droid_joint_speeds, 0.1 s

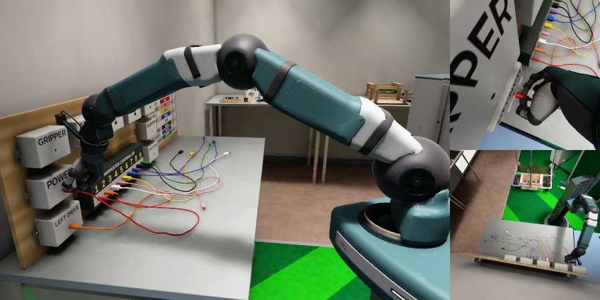R joints 38 53 60 47 98, 659 -423 152, 64 26 -72, -40 -69 -60, 1, tips 17 35 106, 22 56 108, 7 45 63. Torso joints 635. Base. Camera 501 361 491, -29 -91 -31, -95 31 -1

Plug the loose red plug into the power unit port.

[0.01, 0.15, -0.27, 0.21, 0.01, 1.00, -0.002, 0.020, -0.020, 0.006, -0.020, -0.019, 0.000, 0.000, 0.000, 0.000, 0.000, 0.000, 0.00]
